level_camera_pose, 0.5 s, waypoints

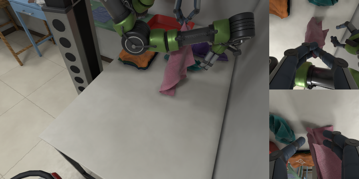R 321 470 571, -22 97 12, -45 1 -89, 38, tips 0 -28 145, 12 27 147, -12 27 147. L 196 292 613, 7 100 -4, 94 -8 -34, 0, tips 0 6 146, 12 0 147, -12 -6 148. Base. Camera 659, 0 76 65, 100 0 0
R580618393478597512455501411038t500500500i500500500m500500500 L549573403507600496594492466000t500500500i500500500m500500500 B500500500

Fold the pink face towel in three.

R578618395477597512458501409038i500499500 Lt500487494i500508496m500512495
